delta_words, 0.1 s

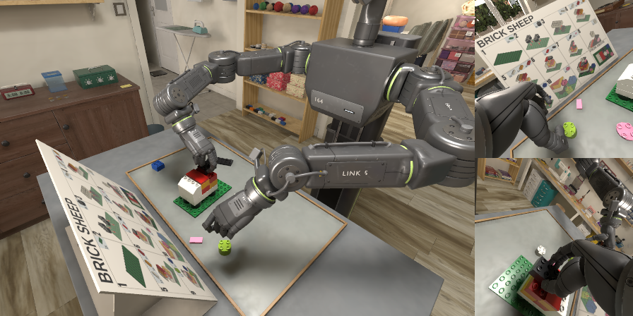R -89 422 543, 0 100 0, 79 0 -61, 26, tips 13 20 104, 20 58 105, 6 58 105, -8 34 48, -18 34 43. L -23 428 339, -15 96 25, 86 0 52, 27, tips 13 -12 91, 13 -67 92, 6 -36 62, -9 -34 55, -18 -32 50. Base. Camera 535, 1 59 81, 100 -1 0

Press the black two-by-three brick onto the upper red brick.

R left 1 down 4 near 2 close 14t503530488i498484495m499485494r500501499l500501499 L right 0i500500500m500500500r500500500l501500499 B500500500
